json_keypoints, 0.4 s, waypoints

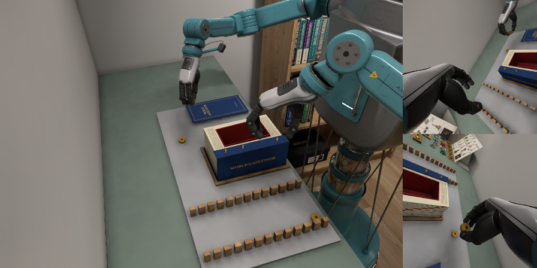R 574 -169 172, 0 -1 -100, 65 76 -1, 18, tips 16 29 124, 24 62 125, 7 62 126. L 482 229 311, 0 0 -100, -90 43 0, 46, tips 15 -16 124, 24 -77 125, 7 -77 125. Base. Camera 756 698 748, -18 -75 -64, -96 28 -5
{"right": {"points": [574.0, -167.5, 292.2, 561.6, -183.0, 172.4, 586.4, -154.0, 172.1], "thumb": [15.7, 29.1, 124.2], "index": [24.4, 62.0, 125.3], "middle": [6.8, 62.4, 125.6]}, "left": {"points": [482.4, 229.7, 431.2, 452.5, 243.4, 311.1, 512.0, 215.1, 311.2], "thumb": [15.0, -16.3, 124.5], "index": [23.8, -77.3, 125.1], "middle": [6.8, -77.1, 125.1]}, "base": [0.0, 0.0, 0.000]}

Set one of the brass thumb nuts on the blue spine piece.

{"right": {"points": [534.8, -77.3, 292.0, 528.7, -87.3, 172.0, 540.9, -67.8, 172.0], "thumb": [16.7, 37.2, 122.1], "index": [23.2, 59.0, 124.3], "middle": [5.9, 57.4, 123.4]}, "left": {"points": [482.4, 229.8, 431.0, 452.6, 243.4, 311.0, 511.9, 215.2, 311.1], "thumb": [15.0, -16.6, 124.4], "middle": [6.8, -77.1, 125.2]}}
